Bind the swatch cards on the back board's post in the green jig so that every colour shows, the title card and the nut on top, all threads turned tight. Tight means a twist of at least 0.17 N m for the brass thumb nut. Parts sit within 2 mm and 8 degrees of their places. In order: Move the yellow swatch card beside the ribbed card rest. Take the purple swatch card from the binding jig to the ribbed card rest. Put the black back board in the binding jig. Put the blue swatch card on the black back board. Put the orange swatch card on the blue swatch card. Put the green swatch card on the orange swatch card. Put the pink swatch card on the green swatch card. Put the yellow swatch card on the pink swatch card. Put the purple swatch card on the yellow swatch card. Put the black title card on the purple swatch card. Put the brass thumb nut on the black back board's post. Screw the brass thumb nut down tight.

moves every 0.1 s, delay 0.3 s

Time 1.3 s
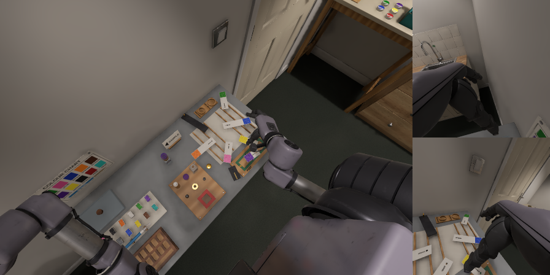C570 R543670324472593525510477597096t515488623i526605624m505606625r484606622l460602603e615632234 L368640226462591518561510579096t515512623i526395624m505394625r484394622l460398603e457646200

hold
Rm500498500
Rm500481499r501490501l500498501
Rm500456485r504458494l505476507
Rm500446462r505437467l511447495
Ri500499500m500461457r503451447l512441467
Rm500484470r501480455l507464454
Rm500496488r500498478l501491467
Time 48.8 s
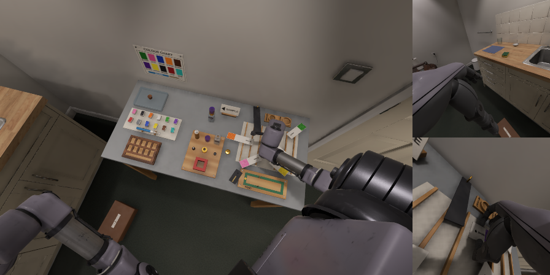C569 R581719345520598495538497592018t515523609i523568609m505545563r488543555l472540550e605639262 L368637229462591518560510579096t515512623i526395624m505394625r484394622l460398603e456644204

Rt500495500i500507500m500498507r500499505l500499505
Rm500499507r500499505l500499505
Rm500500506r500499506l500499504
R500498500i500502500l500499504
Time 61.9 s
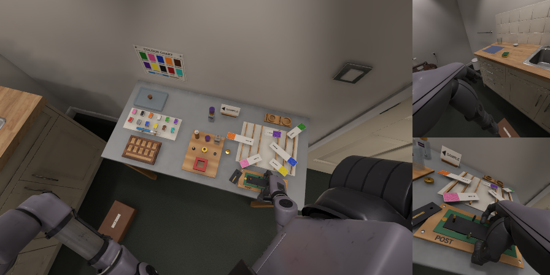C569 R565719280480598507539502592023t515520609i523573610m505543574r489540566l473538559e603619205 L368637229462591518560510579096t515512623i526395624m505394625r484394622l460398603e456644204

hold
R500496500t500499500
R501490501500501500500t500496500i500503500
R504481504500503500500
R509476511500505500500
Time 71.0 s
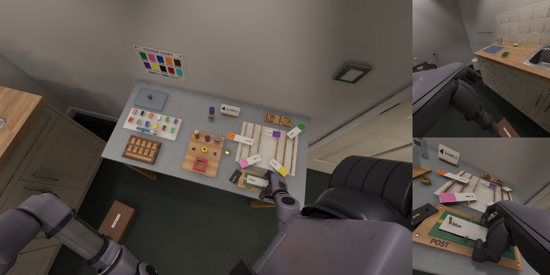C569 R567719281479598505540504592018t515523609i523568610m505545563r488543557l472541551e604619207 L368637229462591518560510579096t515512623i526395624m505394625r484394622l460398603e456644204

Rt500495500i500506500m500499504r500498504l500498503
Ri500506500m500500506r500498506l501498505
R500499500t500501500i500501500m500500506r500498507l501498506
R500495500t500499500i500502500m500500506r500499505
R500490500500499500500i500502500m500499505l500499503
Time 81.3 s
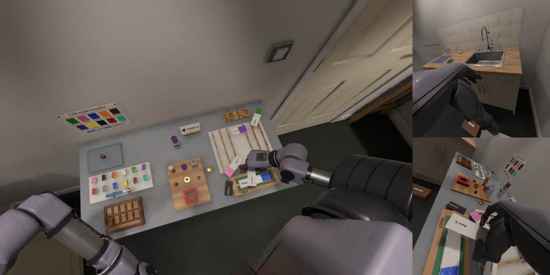C569 R550702290498600493402499521018t515523609i523568610m505545564r488542557l472540551e631616246 L368637229462591518562510578096t515512623i526395624m505394625r484394622l460398603e457644202

R506505491502528500500
R507509490502533500500
R507509489502534499500
R507509490502534498500
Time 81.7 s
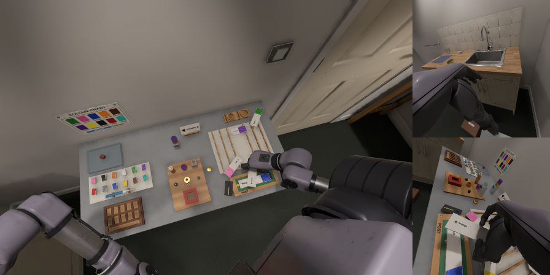C569 R553699290497600494406499533018t515523609i523568610m505545564r488542557l472540551e634614242 L371637226462591518560510579096t515512623i526395624m505394625r484394622l460398603e460644200

R506510490502534498500
R506511490502534498500
R505510490502534498500
R505510491502531499500
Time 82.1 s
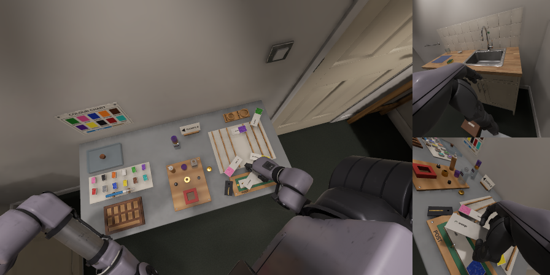C569 R555703285496600498436499577018t515523609i523568610m505545564r488542557l472540551e618617214 L368637229462591518562510578096t515512623i526395624m505394625r484394622l460398603e457644202

R504510492502527499500
R503510495501517499500
R501508498500508500500
R501505500500503500500
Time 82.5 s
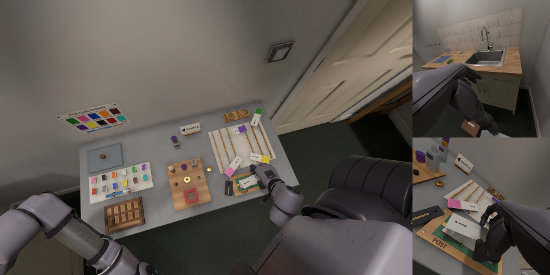C569 R559707282498600502475498597018t515523609i523568610m505545564r488542557l472540551e607618201 L371637226462591518560510579096t515512623i526395624m505394625r484394622l460398603e460643200

hold
hold
hold
R499501500500502501500
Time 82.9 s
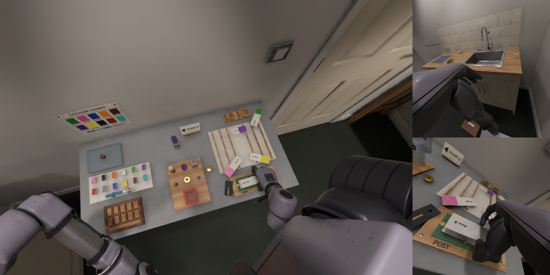C569 R559710281499600502487498599018t515523609i523568610m505545564r488542557l472540551e603620200 L371637226462591518560510579096t515512623i526395624m505394625r484394622l460398603e460643200

R499502500499503502500
R499504500
R499505500
R500506500
R500506500
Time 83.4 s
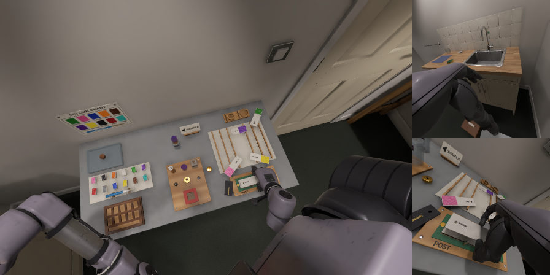C569 R559711281498600502489498599018t515523609i523568610m505545564r488542557l472540551e603620200 L371637226462591518560510579096t515512623i526395624m505394625r484394622l460398603e460643200

R500508501
R500510500
R500507500
hold
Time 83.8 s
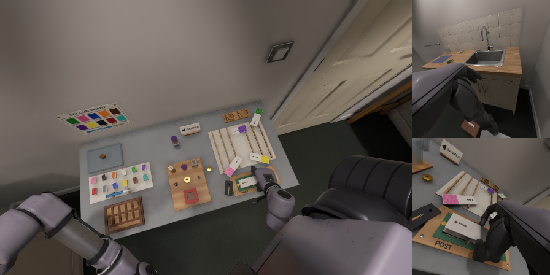C569 R559713281498600502489498599018t515523609i523568610m505545564r488542557l472540551e603621201 L371637226462591518560510579096t515512623i526395624m505394625r484394622l460398603e460643200

R500501500
hold
R500500500
hold
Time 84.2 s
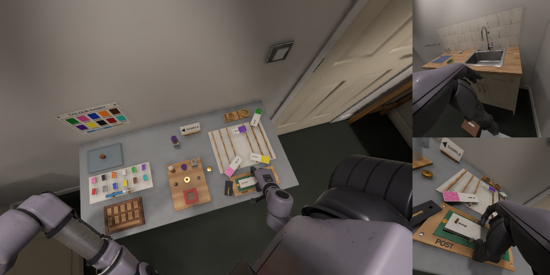C569 R559716281498600502489498599018t515523609i523568610m505545564r488542557l472540551e603622203 L371637226462591518560510579096t515512623i526395624m505394625r484394622l460398603e460643200

R500500500
R500502500
R500504500
R500505500
hold
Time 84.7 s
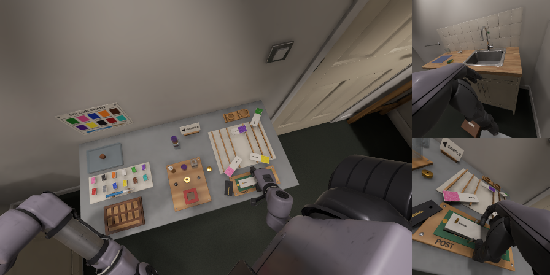C569 R559716281498600502489498599018t515523609i523568610m505545564r488542557l472540551e603622203 L371637226462591518560510579096t515512623i526395624m505394625r484394622l460398603e460643200

hold
hold
R500501500t501506499i500494498
Rt500499500i500499500
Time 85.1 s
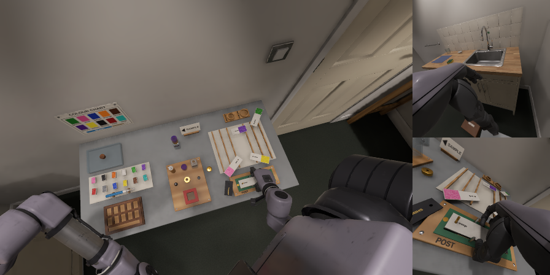C569 R559717281498600502489498599018t515523609i523568610m505545564r488542557l472540551e603623204 L371637226462591518560510579096t515512623i526395624m505394625r484394622l460398603e460643200

R500501500i500501500
Rt500499500
Rt500499500i500502500
Rt500498500i500502500
Rt500494500i500506500m500500501
Ri500506500m500499505r500499504l500499504
Rt500497500m500500506r500498506l501498505
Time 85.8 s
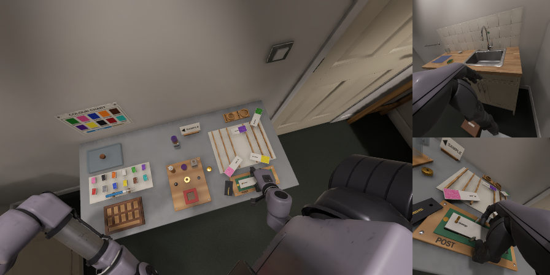C569 R559718281498600502489498599020t515522609i523569610m505545564r488542557l472540551e603623204 L371637226462591518560510579096t515512623i526395624m505394625r484394622l460398603e460643200

Rt501500500m500500506r500498506l501498506
R500498500t501500500i500501500m500500505r500499505l500499504
R500494500m500499504
R501487505500499500500r500500502l500500501
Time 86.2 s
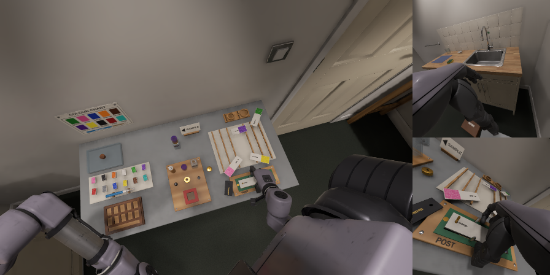C569 R559718281498600502489498599028t515517609i523575610m505544569r489540561l473538556e603623204 L371637226462591518560510579096t515512623i526395624m505394625r484394622l460398603e460643200

R502479514500496501500l500500501
R504477528499492501500r500500501
R507481545498487501500
R509488558498483501500
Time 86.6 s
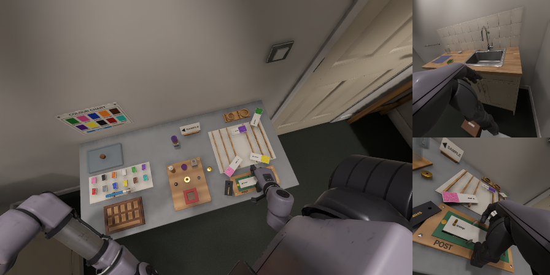C569 R557714282497600502490498600028t516517609i524576610m505543574r489540565l473538559e600622202 L368637229462591518562510578096t515512623i526395624m505394625r484394622l460398603e457644202

R510493565498481500500
R510497565497481500500
R509500565497481500500
R510500566497481500500
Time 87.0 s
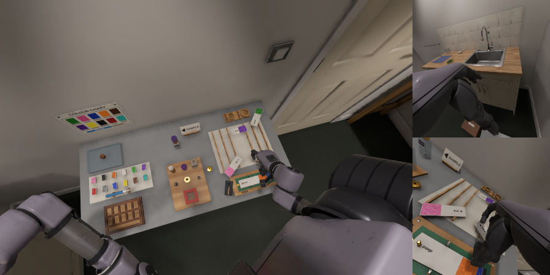C569 R560707300496600498471500596028t516517609i524576610m505543574r489540566l473538559e614623218 L368637229462591518562510578096t515512623i526395624m505394625r484394622l460398603e456644202

R510500565497482500500
R509500563497482500500
R509500563497482500500
R509500561497483500500
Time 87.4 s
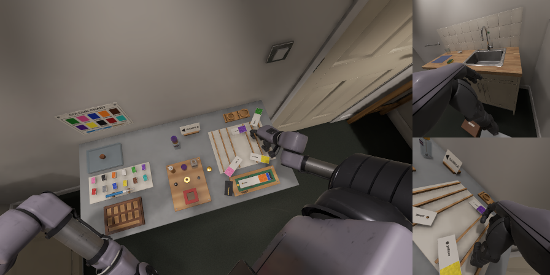C569 R565707327497600493444504583028t516517609i524576610m505543574r489540566l473538559e631619257 L371637226462591518560510579096t515512623i526395624m505394625r484394622l460398603e460643200

R510502559497483499500
R508503556498484499500
R504503544498487500500
R502504529499490500500
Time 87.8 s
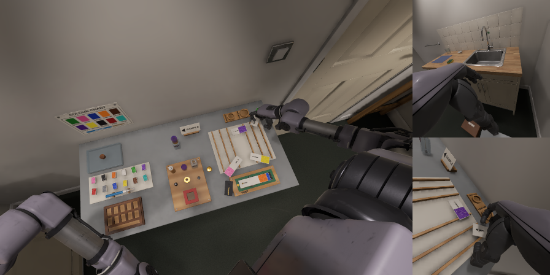C569 R569708353500599488426508566028t516517609i524576610m505543574r489540566l473538559e628613284 L371637226462591518560510579096t515512623i526395624m505394625r484394622l460398603e460643200

R502504515499494500500
R501503506
R501501502500499499500
hold
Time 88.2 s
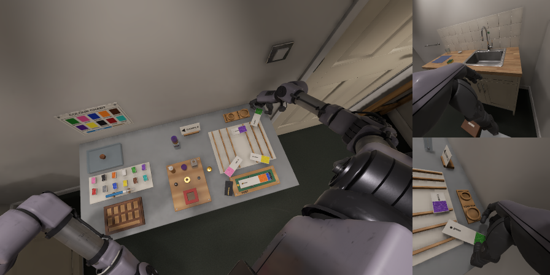C569 R571709369502599486415509553028t516517609i524576610m505543574r489540566l473538559e615618298 L371637226462591518560510579096t515512623i526395624m505394625r484394622l460398603e460644200

hold
R500502501
R500508501
R499515501
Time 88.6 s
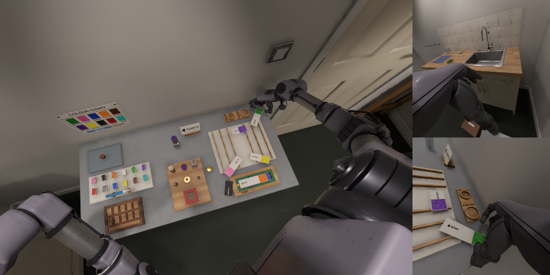C569 R572709370503599485415510551028t516517609i524576610m505543574r489540566l473538559e612620299 L371637226462591518560510579096t515512623i526395624m505394625r484394622l460398603e460643200

R500522500
R500524500
R500519499
R500511499
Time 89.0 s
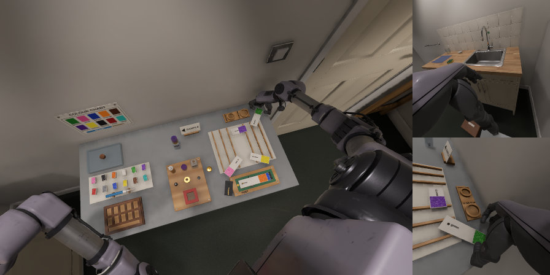C569 R571713371503599485415510551028t516517609i524576610m505543574r489540566l473538559e609622299 L371637226462591518560510579096t515512623i526395624m505394625r484394622l460398603e460644200

R501505499501500500500
hold
hold
hold
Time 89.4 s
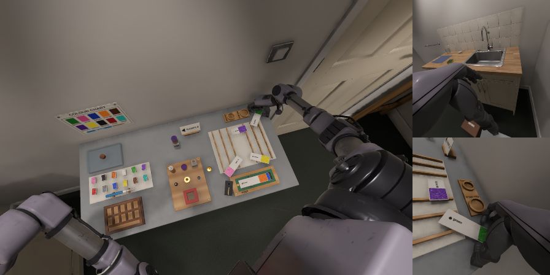C569 R572720370503599485415510551028t516517609i524576610m505543574r489540566l473538559e603627300 L371637226462591518560510579096t515512623i526395624m505394625r484394622l460398603e460643200

Rt500504500i500498500
Rt500507500i500495500
Ri500495500
Ri500495500
Ri500495500
Rt500498499i500498499
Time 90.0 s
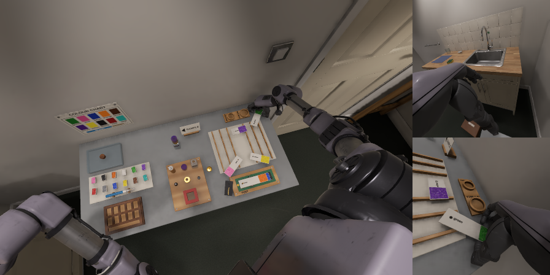C569 R572720370503599486415509551023t516520609i523574610m505543574r489540566l473538559e603627299 L371637226462591518560510579096t515512623i526395624m505394625r484394622l460398603e460643200

Rt500502499i500496498m500500499r500500498l500500499
R500500500t501507497i500493496m500500497r500500497l500500497
Rt501509498i500492497r500500497
Rt501507498m500500497r500500497l500500498
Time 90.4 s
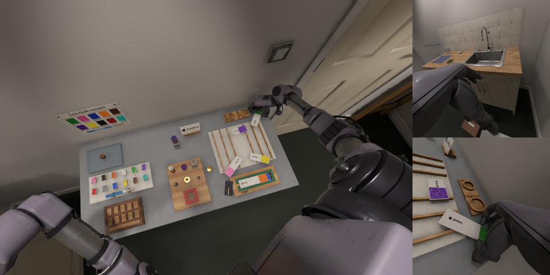C569 R572720370502599486415509551019t516522609i523569610m505543574r489540566l473538559e603627299 L371637226462591518560510579096t515512623i526395624m505394625r484394622l460398603e460644200

Rt501508498m500500497r500500497l500500498
Rt501510497i499492498m500500497r500500497l500500498
Rm500500497r500500497l500500498
R500500500
